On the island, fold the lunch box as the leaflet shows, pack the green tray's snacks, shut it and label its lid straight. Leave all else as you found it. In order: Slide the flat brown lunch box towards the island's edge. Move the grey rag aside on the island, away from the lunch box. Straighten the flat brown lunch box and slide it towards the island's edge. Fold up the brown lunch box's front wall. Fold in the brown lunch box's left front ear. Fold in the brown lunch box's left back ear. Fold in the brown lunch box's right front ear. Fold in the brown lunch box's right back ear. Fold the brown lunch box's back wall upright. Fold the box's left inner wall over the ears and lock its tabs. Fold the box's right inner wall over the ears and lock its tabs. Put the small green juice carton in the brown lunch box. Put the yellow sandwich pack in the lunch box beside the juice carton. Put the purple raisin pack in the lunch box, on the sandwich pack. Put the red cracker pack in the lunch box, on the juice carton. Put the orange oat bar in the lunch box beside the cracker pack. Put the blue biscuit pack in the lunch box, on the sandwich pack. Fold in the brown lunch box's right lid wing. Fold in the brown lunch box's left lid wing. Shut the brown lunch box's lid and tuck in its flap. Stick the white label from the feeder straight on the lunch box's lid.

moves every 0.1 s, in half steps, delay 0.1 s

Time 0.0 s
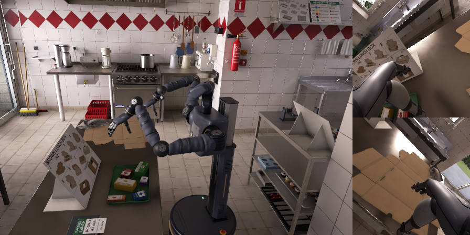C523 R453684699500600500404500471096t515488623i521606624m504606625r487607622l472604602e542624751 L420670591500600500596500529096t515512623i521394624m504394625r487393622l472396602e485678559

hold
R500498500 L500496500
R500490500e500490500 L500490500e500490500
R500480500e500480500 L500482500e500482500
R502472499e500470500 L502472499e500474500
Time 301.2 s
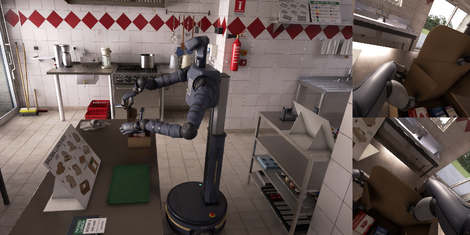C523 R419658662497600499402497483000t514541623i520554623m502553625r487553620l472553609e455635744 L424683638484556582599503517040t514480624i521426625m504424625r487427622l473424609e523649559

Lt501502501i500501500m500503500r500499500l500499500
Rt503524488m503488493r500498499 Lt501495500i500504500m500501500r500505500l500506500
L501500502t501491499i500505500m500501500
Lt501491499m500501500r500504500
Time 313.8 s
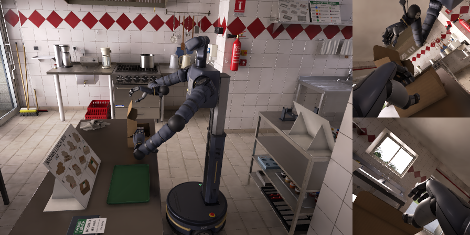C523 R431638664425566489435425490041t514519625i521575625m504575625r487576622l473578609e457638747 L448700626488555582507583445032t515477625i520430625m504429625r487430622l472427609e505640563

Li500501499
R494502499
R493502497
Li501501501
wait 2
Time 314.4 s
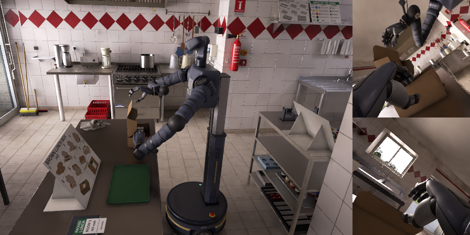C523 R430638664425566489435425490041t514519625i521575625m504575625r487576622l473578609e457638747 L448700626488555582507583445032t515477625i521430625m504429625r487430622l472427609e505640563

R497500495500500503500i500499500
R493498473498500514500t501499500i499500500
R486494449496502529500i500501500m500501500r500501500l500501500
R484490435495502535500i500501500 Lm501514496
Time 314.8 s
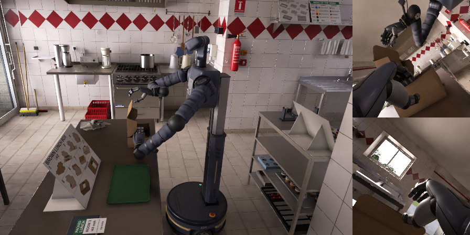C523 R429637658419557489443418492042t515519625i521575625m504575625r487576622l473578609e457639742 L448700627488556582507583445032t515477625i521430626m504430625r487430622l472427609e505640563

R484490435495500535500t500499500
R487498446496500532500e511524456
R487508458497500527500e519536467
R492518479498500514500e516530481
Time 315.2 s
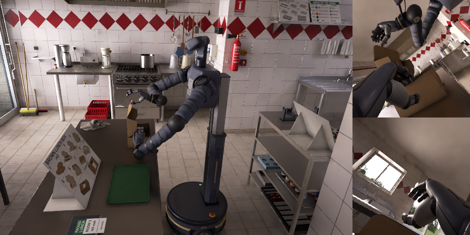C523 R426635646408536488464407495043t515518625i521576625m504576625r487576622l473579609e459644732 L447700626488555582507583445032t515477625i521430626m504429626r487430622l472427609e505640563

R498522494499500506500 Li499501499
R509524499 Lm500515495
R516524501e517526503
R518528502t500496500e525538504
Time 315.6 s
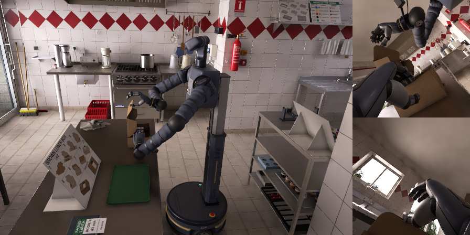C523 R428639646407533488467406495039t515522624i521576625m504576625r487576622l473579609e461648732 L448700626488556582507583445032t515477625i521430625m504429625r487430622l472427609e505640563

R517530503t501494500e522534504 Li500501500
R514532502t500493501
R510534500t500491501e519528503
R506536501500500497500t500490501e526536506
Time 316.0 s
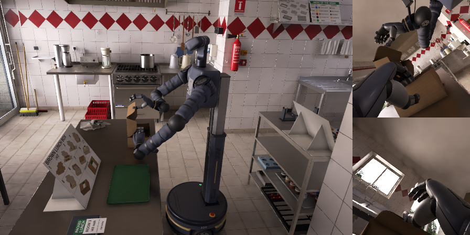C523 R432644646407533488467406495039t514522624i521576625m504576625r487576622l473579609e466654732 L448700626488556582507583445032t515477625i521430625m504429625r487430622l472427609e505640563

R503536500501500494500t501490501e523530506
R498536501501500492500t501491500e515518504 Lm501515495
R496532501501500487500t501492500 Li500501501
R490524500504500478500
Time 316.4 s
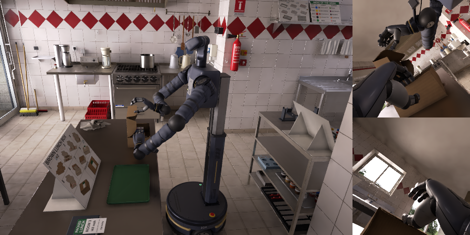C523 R433651646409539488461408495044t515517624i521576625m504576625r487576622l473579609e469659733 L447700626488556582507583445032t515477625i521430625m504429625r487430622l472427609e505640563

R486518498504500468500 Lm500516495
R486514498505500462500
R486512498504500461500e497496492
R483512497505500462500
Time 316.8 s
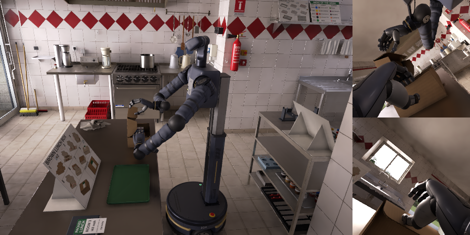C523 R432654646421561489440421492045t515516624i521576625m504576625r487576622l473579609e470659732 L448700626488556582507583445032t515477625i521430626m504430625r487430622l472427609e505640563

R482514498507500461500t501495501 Li501501499
R482514498507500461500
R482514498505500462500t501496501e492490486
R481514497505500462500t501497500e485480486
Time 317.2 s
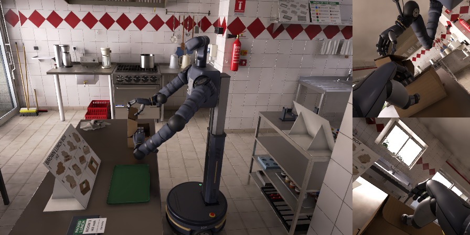C523 R430656646439579492422438489046t515515625i521576625m504576625r487576622l473579609e469659730 L448700626488555582507583445032t515477625i521430625m504430625r487430622l472427609e505640563

R482516498505500462500t501498500e487482485
R494518499504500463500t501499500
R507524500505500465500
R518530502505500465500
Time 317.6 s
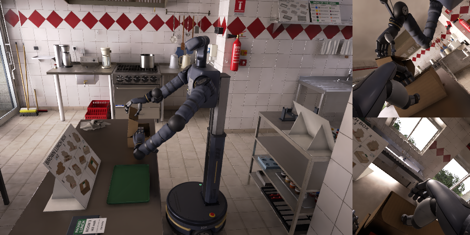C523 R430660646465594495407465487046t515515625i521576625m504576625r487577622l473579609e467656726 L448700626488555582507583445032t515477625i522430625m504430625r487430622l472427609e505640563

R524532503504500468500t501500500 Li499501500
R528534502t500501500
R531534503501502502500
R532534504500502510500t500501500
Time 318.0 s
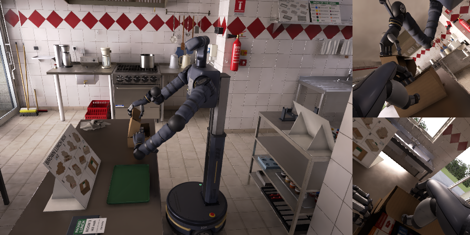C523 R437667647478597497403478487045t515516625i521576625m504576625r487577622l473579609e470659725 L448700626488555582507583445032t515477625i521430625m504430625r487430622l472427609e505640563

R532534504499500513500t500501500
R531538505498500514500t500501500e515518521 Lm501515494
R528542505498500514500t500502500i500499500r500496500l500496500
R524542503499500513500t500506500i500497500m500498500r500494500l500494500
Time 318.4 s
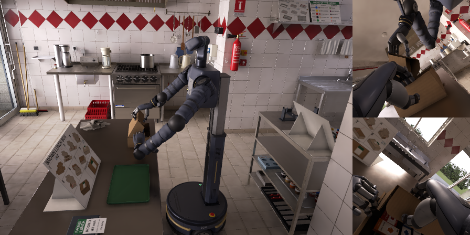C523 R444673648469595496406468488045t515516624i521576625m504577625r487576622l473578609e474664729 L448700626488555582507583445032t515477625i521430625m504430625r487430622l472427609e505640563

R523544501499500513500t500508499i500496499
R521546502499500513500t500509499i500497500r500499500 Li501500500m501515495
R518544502498500511500
R510532500r500499500
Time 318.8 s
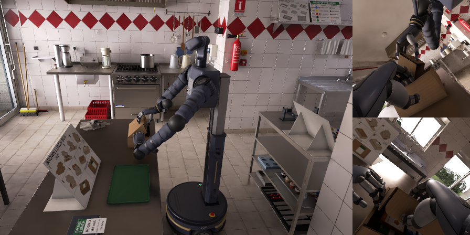C523 R449681648460591495409459488044t515517625i521575625m504575625r487574622l473573609e478668731 L447700626488556582507583445032t515477625i521430625m504430625r487430622l472427609e505640563

hold
R494508499500500500500t501507499
Rt501506500
R494506499500500500500t501504500i500499500
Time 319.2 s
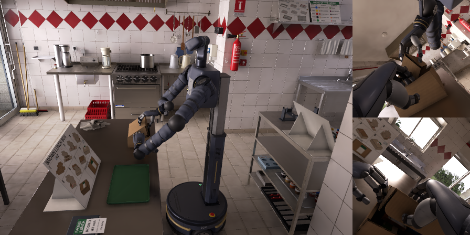C523 R450682648459591494410458488043t515517625i521575625m504575625r487573622l473573609e479668732 L447700626488556582507583445032t515477625i522430625m505430625r487430622l472427609e505640563

R497512500499500506500t501503500i499500500 Li499500501
R502520499499500513500t500503500i500501500m501500500
R503522500499500516500t500501500i501500500m500501500 Lm500515496
R503522500498500514500t500499500i501501500r500501500l500501500
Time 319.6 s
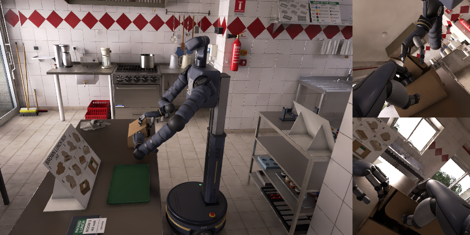C523 R450685649452588494413452488045t515515625i521575625m504575625r487573622l473573609e480669733 L447700626488556582507583445032t515477625i521429626m504430625r487430622l472427609e505640563

R504522499498500511500t501500500
R504520499498500511500m500501500r500502500l500502500e503502505 Li500501499
R504518499500500510500t501501500i500501500m500501500
R506516501500500507500t501498500i500503500m500504500r500504500l500504500 Li500502499
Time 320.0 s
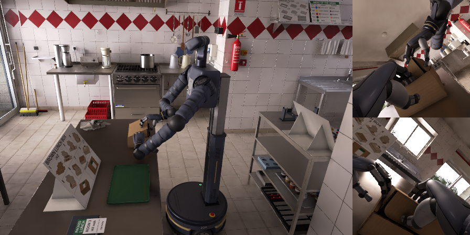C523 R452688649446584493417445489049t515513625i522577625m504577625r487574622l473574609e481670734 L447700626488556582507583445032t515477625i521429626m504430626r487430622l472427609e505640563

R508512501i499503500 Lm500515495
R511508502499500498500t501496500i499505500m500504500r500506500l500506500
R516504501m500503500r500506500l500505500
R518506502500500497500i500504500m500503500r500506500l500505500
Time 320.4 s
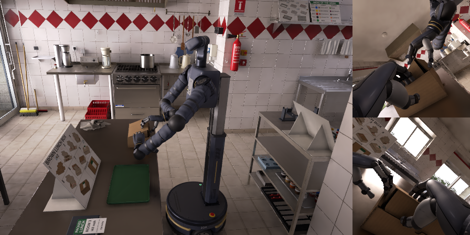C523 R455690649445583493417445489059t515509625i521583625m504583626r487581622l473581609e483672734 L448700626488555582507583445032t515477625i521430625m504430625r487430622l472427609e505640563

R518510502501500494500t500500499m500502500l500504500 Li501502500
R518516502500500493500t500500499i500501500r501502500l499505500
R516520501501500492500m501499499
R516524501501500492500t500499500r500501500l500503500
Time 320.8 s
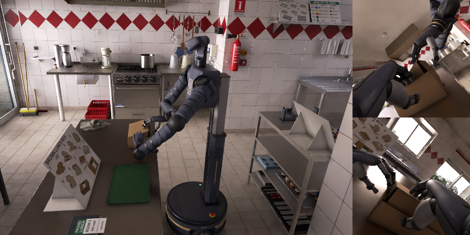C523 R459693650449586493415448489064t515509624i521588625m504588626r488585622l472587609e486673734 L448700626488555582507583445032t515477625i522430626m504430625r487430622l472427609e505640563

R513524501501500492500l500501500
R510524500501500492500t500498501i500499500m500498500r500502500l500501500e504502502
R506526501501500492500
R503524500501500492500
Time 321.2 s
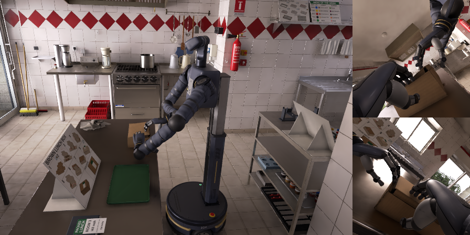C523 R462698650454588494412453488066t515507625i521588625m504588625r488587622l472589609e487674734 L448700626488555582507583445032t515477625i522430626m504430625r487430622l472427609e505640563

R500516500500500493500i500498500 Li499502500
Ri500499500m500497500 Li499502499m501515494
hold
R497502500m500497500
Rm500497500 Li500501500
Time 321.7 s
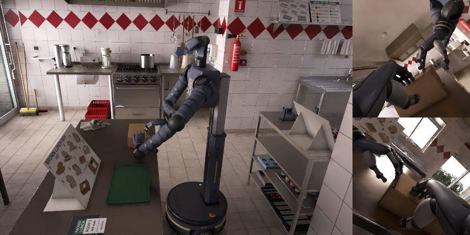C523 R462700650456590494411456488065t515507625i521587625m504588625r488587622l472589609e488675735 L447700626488555582507583445032t515477625i521430625m504430625r487430622l472427609e505640563

Rm500496500 Lm500514495
R497498500 L502512499
R497478500m499496500 L502498499
R497458502500502500500t500501500i500499500m499498500r500499500 L500480497495498496500t500498500i500501500m500507498r500503500l500503500
R491454526501512502500t500503500i500497500e508506501 L500470500492494496500t500499500r501500500l500501500
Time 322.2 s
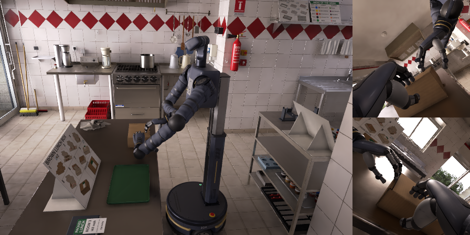C523 R462695651456590494411456489063t515507625i521586625m504584625r488587622l472589609e487674734 L448699626488557581508582444027t516476625i521431625m504438622r487430622l472428609e506638561

R486462556502524503500t500501500i500498500m500501500r500498500l500498500e535522515 L501464502490488492500t500499500m500497502r501500500l500501500
R480472583503532505500t500502500i500498500m501500500e557530529 L503468505488482489500m500494503
R474478596502536506500t500507500i500496500m501497500r500498500l500498500e568530535 L500472507488478489500t499499500i500499500m500496502r500501500l500501500
R472482600502534506500t500500499i500499500m500499500e571528538 L497480507486478490500i500501500m500497501
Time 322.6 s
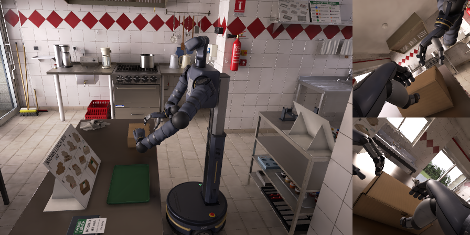C523 R457688666454589505412454507058t515510625i521583625m504583625r488585622l473587609e497680740 L447692627483565574521576439028t515475625i521431625m504433625r488431622l472429609e512630554

R471484601503532505500t500507499i500495500m500497500r500497500l500498500e572526537 L497484507485478489500t500498500i500503500m500501500r499502500l500502500
R471486601502530503500t499500500i500499500m500499500e573520534 L498484504485478489500t500495499i500502500
R472486600502528503500r500497500l500497500e574516529 L499484506485478489500t500497500i500502500m500502500r500503500l500502500
R472486603503526505500t500499500i500501500m500499500e575514523 L499482508485476489500t500495499l500502500
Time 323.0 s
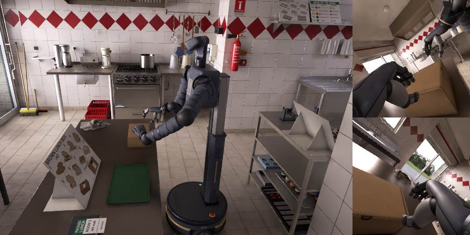C523 R451685688455588516416452526053t515513624i521580625m504581625r488582622l473584609e513684747 L447689628477574563537566435023t515472624i521433625m504434625r487433622l472431610e518623549

R472486603503524505500m499500500r500497500l500497500e572510516 L497482510486476490500t501490498i500505499m500502499r500503500l500503500
R471486601503524505500t500506500i500497500m500499500e565506509 L496484508486478490500t500499500i500501500m500501500
R471486601503526505500t500503500m500497500r500497500l500498500e539500517 L494484509485478489500t500494498i500503499m500502499r500503500l500503500
R471486601502526506500t500506500i500497500m500498500e510494532 L494484509485478489500t499503501i500501501m500502501
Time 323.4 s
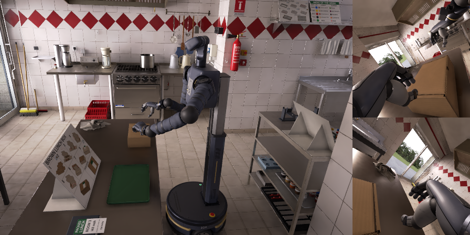C523 R445681711456586526423449539048t515516624i521579625m504580625r488579622l473581609e525685751 L446686629474583550554555436015t515466623i521436625m504436625r487436622l472434610e522619547

R469486602501524504500t501513498i500493499m500495499r500497500l500497500e496492539 L495482511486478488500t500498500i500501500m500501500r500503500l500503500
R469486602502524503500t500501500i500499500m500499500e492490537 L495484511486478488500t501488496i500506498m500503499
R471486601502526503500t500506499i500495500m500497500r500497500l500497500e490488534 L497484510485478489500t500500501i500502500m500502500r500503500l500503500
R470486599502526503500t499495501i500500501e488488535 L496484508485478489500t500498500i500503500m500502500r500502500
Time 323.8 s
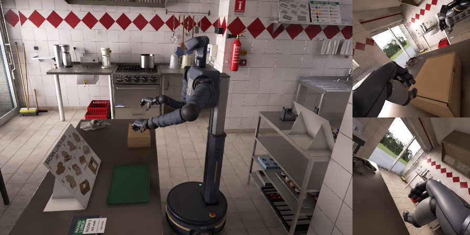C523 R439678733460585535433447552038t515522624i521575625m504577625r488576622l473578609e524683759 L445683631475590537568543441005t516459622i521440624m504439624r487439622l472437610e522616546

R470486599502524503500t500502500i500499500m500499500r500497500l499498500e487488534 L494484509485478489500t499506503i500498502m500501501r500503500l500503500
R471486601502524503500t500497501m500497500e489486532 L494486509485478489500t500502502i500503501m500504501
R472486603502524503500t500501500i500498500m500496500r500498500l500497500e487486531 L492484510484478491500t501495499i500503500m500501500r500503500l500503500
R471486601502524503500t500503500i500497500m500499500e485486528 L494484509485478489500t500498500m500503500
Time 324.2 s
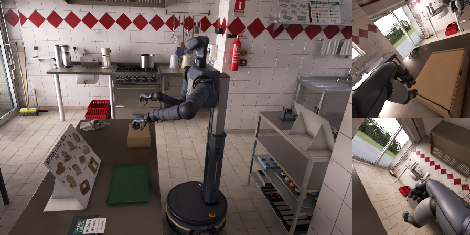C523 R432675756465584542445445563036t515522624i521573625m504573625r488573622l472575609e521680766 L443680632477595522581531450006t515463624i521442626m504441625r487443622l472441610e518614548

R471484601502524503500t500502500m500498500r500498500l500497500e482486527 L495484511485478489500t500494498i500504499m500502499r500505500l500505500e469498515
R471484601502524503500t500504499i500498499e478484525 L495484511485478489500t501487495i500508497m500505498
R472486593502522503500t501510498i500495499m500496500e478486520 L494486509486478490500t500498501i500503501m500505500r500504500l500504500
R484492558502514503500t500501500i500499500m500501500e486490512 L495490506491486494500i500502501m500503501
